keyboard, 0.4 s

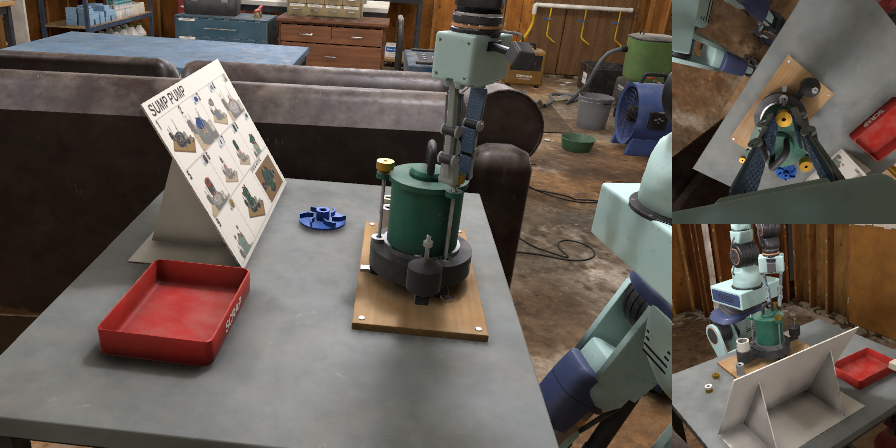R 184 275 845, 0 100 0, -68 -1 -73, 26. Base. Camera 481, 2 40 92, 100 -5 0

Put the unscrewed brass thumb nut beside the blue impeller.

> a4 r41 w4 e11 x11
